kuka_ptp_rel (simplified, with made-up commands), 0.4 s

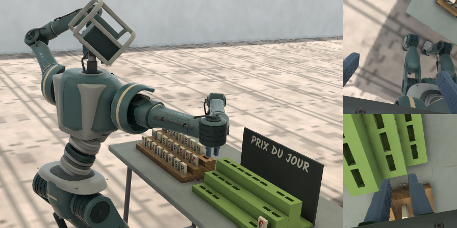R joints 106 91 -103 129 -88 92 -34, 314 -370 163, 0 0 -100, -95 31 0, 25. L joints 157 63 -107 115 137 -115 59, 268 277 434, 1 0 -100, 0 -100 0, 110. Torso joints 383. Base. Camera -1053 -1325 846, 72 62 -31, 66 -75 4

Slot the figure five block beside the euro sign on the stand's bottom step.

R: PTP_REL {A1 1.51, A2 -19.97, A3 -3.10, A4 -2.16, A5 2.88, A6 -5.54, A7 16.80}
L: PTP_REL {A1 -0.07, A2 0.12, A3 -0.06, A4 0.25, A5 -0.10, A6 0.15, A7 0.04}
SET_torso({t1 1.4})
